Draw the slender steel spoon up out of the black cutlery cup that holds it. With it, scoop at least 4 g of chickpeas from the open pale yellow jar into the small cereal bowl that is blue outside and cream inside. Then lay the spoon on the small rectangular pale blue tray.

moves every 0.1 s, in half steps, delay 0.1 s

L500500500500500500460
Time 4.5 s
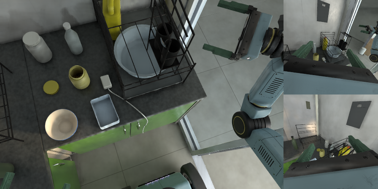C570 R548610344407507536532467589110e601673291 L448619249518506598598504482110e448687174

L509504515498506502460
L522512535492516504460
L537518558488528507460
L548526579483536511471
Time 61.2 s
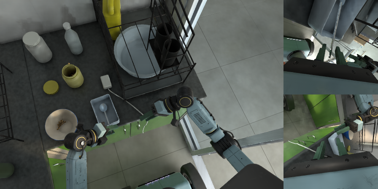C570 R511732307426560470441420486035e602732279 L478748298565566536546427551030e451732207

L469460482
L467450482
L471442484
L477432487
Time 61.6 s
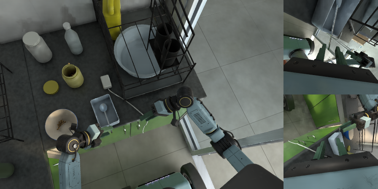C570 R511732307426560470441420486035e602732279 L472740295565566536546427551030e446728205

L483424489
L488428491
L490440493e489480513
L494462496e495490512
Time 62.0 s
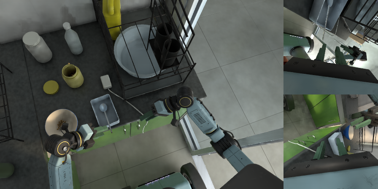C570 R511732307426560470441420486035e602732279 L468725293565566536546427550030e441722206

L500486498500500500500
L500498500
hold
hold
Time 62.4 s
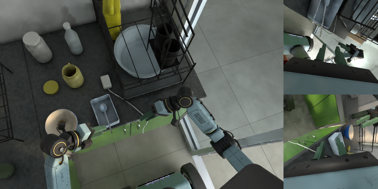C570 R511732307426560470441420486035e602732279 L467720292565566536546427551030e441721208

hold
hold
hold
hold
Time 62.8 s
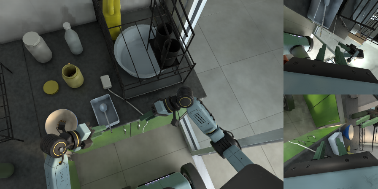C570 R511732307426560470441420486035e602732279 L467720292565566536546427551030e441721208

hold
hold
hold
hold
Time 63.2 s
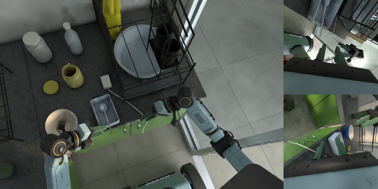C570 R511732307426560470441420486035e602732279 L467720292565566536546427551030e441721208

done
